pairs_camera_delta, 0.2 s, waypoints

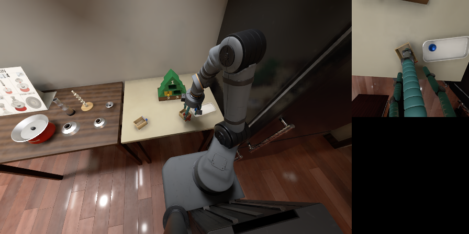R 85 -28 814, -9 45 89, 53 -73 43, 81. Camera 1542, 0 -54 -84

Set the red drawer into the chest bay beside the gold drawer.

position x=+2 y=+3 z=-2 rotation rx=+2.0 ry=-8.6 rz=-15.4
